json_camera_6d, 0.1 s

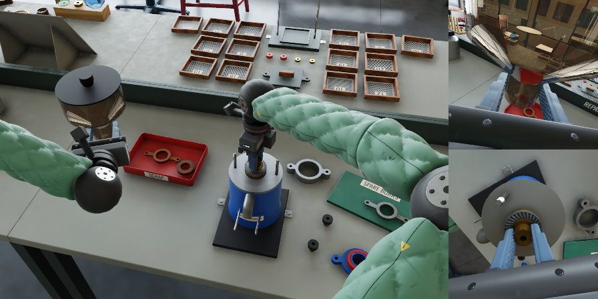R 82 29 1086, 3 69 72, 47 -65 60, 25. L -277 -45 953, -19 -58 79, 98 -17 11, 47. Base. Camera 1016, -4 -69 -72
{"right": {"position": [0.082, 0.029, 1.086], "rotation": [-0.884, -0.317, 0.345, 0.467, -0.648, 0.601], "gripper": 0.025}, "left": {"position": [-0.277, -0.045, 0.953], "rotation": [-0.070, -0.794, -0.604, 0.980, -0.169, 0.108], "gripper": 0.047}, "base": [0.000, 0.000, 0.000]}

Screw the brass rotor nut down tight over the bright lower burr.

{"right": {"position": [0.082, 0.030, 1.086], "rotation": [-0.918, -0.265, 0.297, 0.396, -0.670, 0.627], "gripper": 0.035}, "left": {"position": [-0.277, -0.045, 0.952], "rotation": [-0.070, -0.793, -0.605, 0.980, -0.169, 0.108], "gripper": 0.037}, "base": [0.000, 0.000, 0.000]}
